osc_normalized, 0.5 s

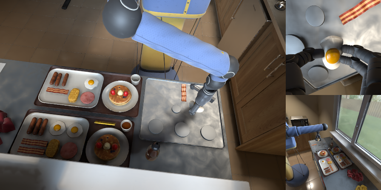R 665 127 64, -1 1 -100, -77 64 2, 35, tips 0 -31 160, 15 26 161, -15 27 161. Base. Camera 1116 -227 938, -51 6 -86, -1 100 7

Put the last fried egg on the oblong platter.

[-0.131, -0.532, 0.354, 0.000, 0.000, 0.000, 0.75, 0.000, 0.000, 0.000, 0.000, 0.000, 0.000, 0.000, 0.000, 0.000, 0.000, 0.000, 0.000]
